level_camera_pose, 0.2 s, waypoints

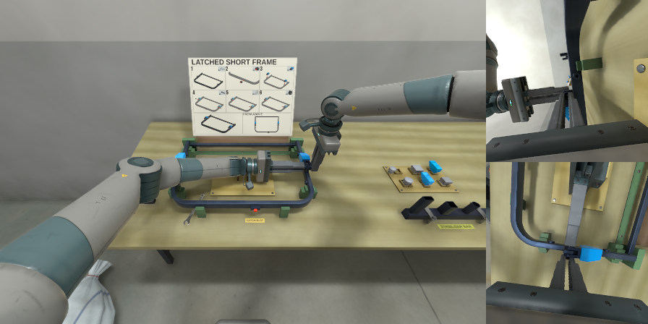R 268 550 520, 0 100 0, 0 0 100, 8. L 217 555 521, 100 0 -1, 0 100 0, 9. Base. Head 0 45. Camera 638, 0 71 70, 100 0 0
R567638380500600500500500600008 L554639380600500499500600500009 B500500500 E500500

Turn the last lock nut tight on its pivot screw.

R567638380500600500500500600000 L555638380600500500500598478019
